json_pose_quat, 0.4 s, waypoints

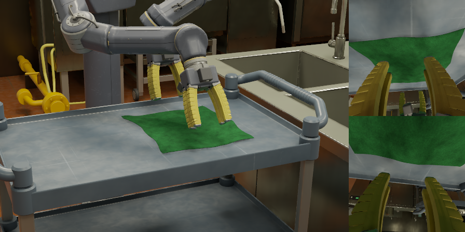R 828 -431 904, 48 -25 -84, 45 89 0, 71. L 596 -310 900, 38 -19 -91, 46 89 0, 71. Camera 1636 -1638 1466, -57 74 -35, 79 61 1
{"right": {"position": [0.828, -0.431, 0.904], "rotation": [0.276, 0.223, 0.933, -0.068], "gripper": 0.071}, "left": {"position": [0.596, -0.310, 0.900], "rotation": [0.211, 0.231, 0.948, -0.051], "gripper": 0.071}}

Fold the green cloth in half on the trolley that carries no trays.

{"right": {"position": [0.827, -0.430, 0.861], "gripper": 0.070}, "left": {"position": [0.595, -0.310, 0.857], "gripper": 0.070}}
